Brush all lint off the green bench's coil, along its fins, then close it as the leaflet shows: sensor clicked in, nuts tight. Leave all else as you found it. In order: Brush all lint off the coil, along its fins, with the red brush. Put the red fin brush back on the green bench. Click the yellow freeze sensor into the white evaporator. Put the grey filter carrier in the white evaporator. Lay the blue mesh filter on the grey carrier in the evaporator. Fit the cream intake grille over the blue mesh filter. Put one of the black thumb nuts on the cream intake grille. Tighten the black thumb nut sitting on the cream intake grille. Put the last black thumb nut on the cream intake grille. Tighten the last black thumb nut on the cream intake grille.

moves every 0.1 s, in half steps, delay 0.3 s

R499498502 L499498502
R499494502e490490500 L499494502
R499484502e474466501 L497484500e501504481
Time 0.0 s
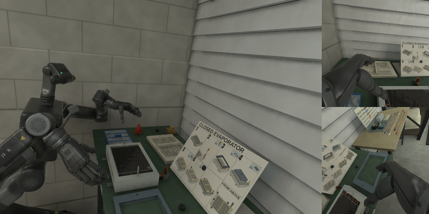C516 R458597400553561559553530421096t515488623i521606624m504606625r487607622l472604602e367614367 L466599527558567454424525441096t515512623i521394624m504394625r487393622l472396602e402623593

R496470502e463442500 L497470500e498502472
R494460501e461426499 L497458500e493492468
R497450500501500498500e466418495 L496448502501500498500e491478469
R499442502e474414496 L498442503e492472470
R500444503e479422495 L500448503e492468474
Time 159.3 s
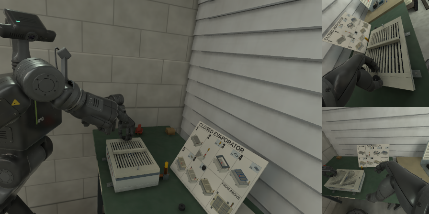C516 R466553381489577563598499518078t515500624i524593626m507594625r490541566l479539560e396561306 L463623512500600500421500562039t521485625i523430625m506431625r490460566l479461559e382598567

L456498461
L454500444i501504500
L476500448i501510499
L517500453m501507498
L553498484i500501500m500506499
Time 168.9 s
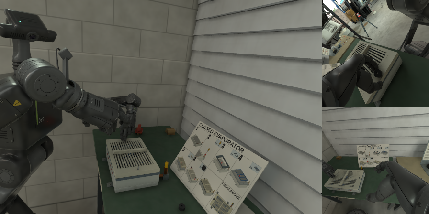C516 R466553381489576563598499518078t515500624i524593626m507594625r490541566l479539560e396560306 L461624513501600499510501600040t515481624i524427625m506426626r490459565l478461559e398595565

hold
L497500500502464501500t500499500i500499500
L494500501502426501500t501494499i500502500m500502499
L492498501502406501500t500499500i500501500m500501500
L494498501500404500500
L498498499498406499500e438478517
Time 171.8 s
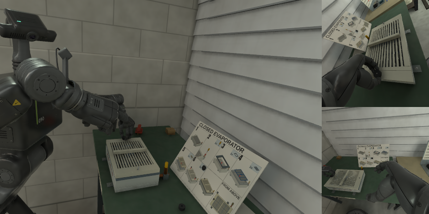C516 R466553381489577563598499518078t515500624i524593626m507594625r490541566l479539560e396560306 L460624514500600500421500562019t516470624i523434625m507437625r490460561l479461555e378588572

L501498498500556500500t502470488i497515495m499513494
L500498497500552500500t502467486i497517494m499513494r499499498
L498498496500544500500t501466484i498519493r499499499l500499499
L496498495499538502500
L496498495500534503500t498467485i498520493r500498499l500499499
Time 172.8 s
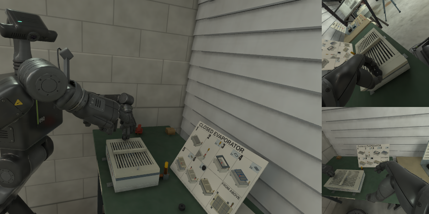C516 R467553381489577563598500518078t515500624i524593626m507594625r490541566l479539560e396560306 L461624514501600501472500596016t522468624i523432625m505442623r490457556l478458551e389590570

Lt491468485m501507496
L492498497500506500500
Lt489468485
hold
L498498499500500500500t488468485
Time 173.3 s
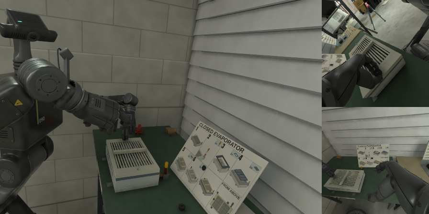C516 R467553381489577563598500518078t515500624i524593626m507594625r490541566l479539560e396560306 L461624514501600501492499600015t523468624i523432625m505442623r490457556l478458551e394592569

hold
Lt487468485m501507497
hold
L500498500500500500500t487468485
Lt497470486i497524492m500509496
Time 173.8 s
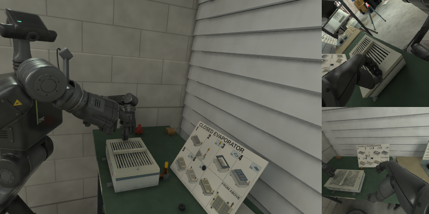C516 R466553381489577563598499518078t515500624i524593626m507594625r490541566l479539560e396560306 L461624514501600500491500600016t521468624i524432625m505442623r490457556l478458551e394592569

L495498504t514481491i497521493m499511494
Lt514486494m499514493
Lt513487494
Lt512487493i498518494
Li498519493m497514493
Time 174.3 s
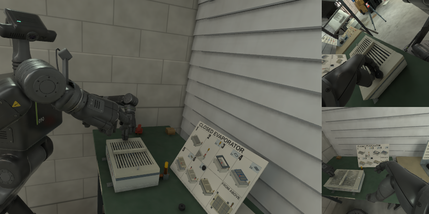C516 R466553380489576564598499518078t515500624i524593626m507594625r490541566l479539560e396560306 L462624512502600500491501600000t506448616i523438625m507442624r490457556l478458551e394592568

Lt511488492
Lt511489493m498514494
Lt510500499i497511497m500505498r500501502l500501501
Lt505524506i499495500m500488502r500501504l500501503
Lt504540507i500484500m500477502r500502508l501503506
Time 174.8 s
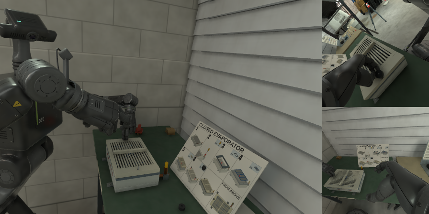C516 R467553381489576563598500518078t515500624i524593626m507594625r490541566l479539560e396560306 L462624512502600499491501600000t507447615i525438625m506441624r490457556l478458551e394592568

Lt505542507i501482499m500477502l501502507
Lt506543507i500486500
Lt506518502i499494500m500495500r500500502
Lt503503501i499499500m500499499r500500502
Lt501495501m500501499
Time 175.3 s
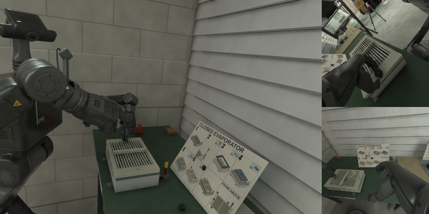C516 R466553381489577563598499518078t515500624i524593626m507594625r490541566l479539560e396560306 L461624514501600500491500600047t512483622i525422625m507420627r490460564l479461558e394592569

Lt500494500
hold
Lt500498500
L499494502t499499501m500501499
L496474502502504501500
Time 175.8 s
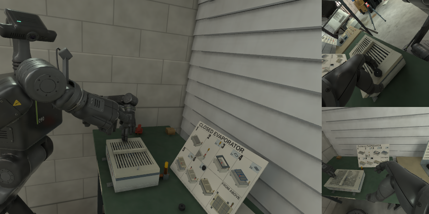C516 R466553381489576563598499518078t515500624i524593626m507594625r490541566l479539560e396560306 L461624514501600500491500600055t516489624i524419625m507418626r490460566l479461559e394592569

L494454508
L495446541t500499500
L497450579
L498460602499500502500
L498468605
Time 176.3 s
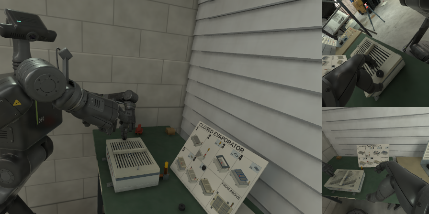C516 R466553381489576563598499518078t515500624i524593626m507594625r490541566l479539560e396560306 L460617517501600501493499600054t515488624i524419625m507419625r490460566l479461559e394588570

L498478588
L500484562
L501492533
L502496511
hold
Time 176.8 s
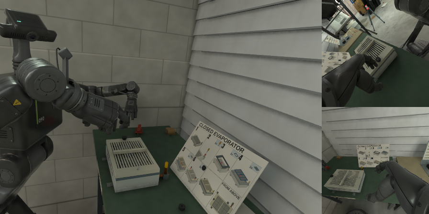C516 R466553381489577563598499518078t515500624i524593626m507594625r490541566l479539560e396560306 L460609540500600500493500600053t515487624i524419625m507419625r490460566l479461559e388579575

hold
hold
hold
R515516506t500503500i500498500m500497500
R531534515t500508500i500492500m500491500
R548556522t500503500i500499500m500498500
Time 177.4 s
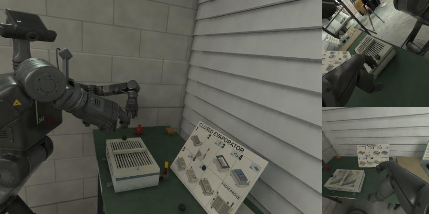C516 R466553381489577563598499518078t515500624i524593626m507594625r490541566l479539560e396560306 L460609541500600500493500600053t515487624i524419625m507419625r490460566l479461559e389579575

R562568527t500513500i499494500m500494500r500500498l500500498
R568578532496498499500t500503500i500497500r500499500l500499500
R571578534491494499500t500504500m500495500
R570578536485488497500t500501500m500499500r500500501l500500501
R570576536480486493500t501514499i500494500m500494499r500501498l500501499
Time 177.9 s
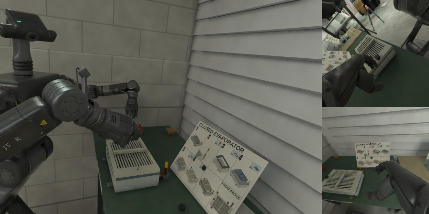C516 R479567387488577563598500519060t515511625i523586626m507586625r490540565l479539559e405568310 L460609541500600500493500600053t515487624i524419625m507419625r490460566l479461559e389579575

R569576535476484492500t500500499i500498500m500498500r500501500l500501500
R569576535476482492500t500505500i500496500m500495500r500500499
R569576535475482490500t499493501i500501500m500502501r500499501
R569576535475482490500
R568576536474480488500t500495500
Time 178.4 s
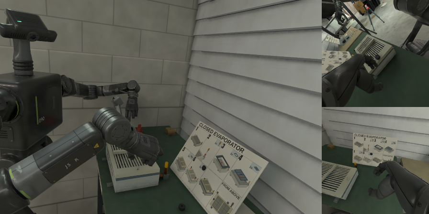C516 R497587396484587547595500532051t515516624i524582626m507581625r490541566l478540559e424578322 L460609541500600500493500600053t515487624i524419625m507419625r490460566l479461559e389579575

R568576536475480487500
R568576536476480485500
R567578534476480485500e546506563
R567578534477482484500
R567576534479482485500
